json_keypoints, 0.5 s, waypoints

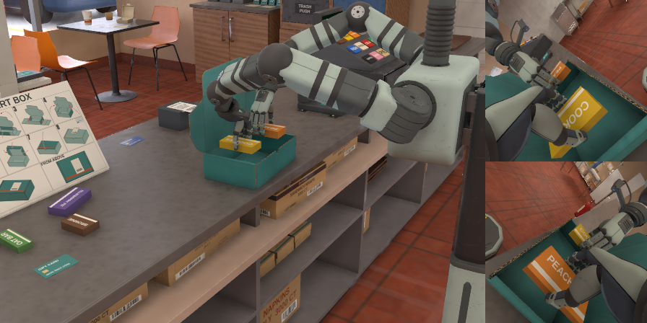R 556 -60 1052, -1 -14 -99, -1 99 -14, 50, tips 13 5 105, 18 68 106, 4 68 105, -11 68 102. L 562 78 1051, 0 0 -100, -1 100 0, 51, tips 13 -5 105, 17 -68 105, 3 -69 106, -10 -69 102. Base. Camera -226 1423 1654, 46 -79 -39, -87 -50 -2
{"right": {"points": [556.8, -43.9, 1171.0, 556.3, -95.0, 1057.0, 555.7, -25.6, 1047.4], "thumb": [12.7, 5.2, 104.7], "index": [18.2, 67.7, 105.7], "middle": [3.8, 68.1, 105.4], "ring": [-10.5, 67.5, 101.8]}, "left": {"points": [561.5, 78.6, 1171.4, 561.2, 113.7, 1051.3, 561.8, 43.1, 1051.4], "thumb": [13.0, -5.5, 104.6], "index": [17.5, -68.3, 105.3], "middle": [3.3, -69.0, 105.5], "ring": [-10.0, -69.3, 101.7]}, "base": [0.0, 0.0, 0.000]}

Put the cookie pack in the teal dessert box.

{"right": {"points": [569.8, -34.3, 1092.9, 569.9, -78.7, 978.0, 569.4, -23.9, 970.2], "thumb": [13.2, 23.8, 103.4], "index": [17.4, 57.4, 104.3], "middle": [4.2, 63.8, 104.9], "ring": [-10.8, 64.1, 101.3]}, "left": {"points": [570.5, 74.1, 1091.3, 571.1, 101.6, 971.2, 571.7, 45.9, 971.4], "thumb": [13.3, -24.3, 102.6], "index": [17.4, -58.2, 104.2], "middle": [3.4, -63.9, 105.0], "ring": [-9.7, -66.3, 101.3]}}
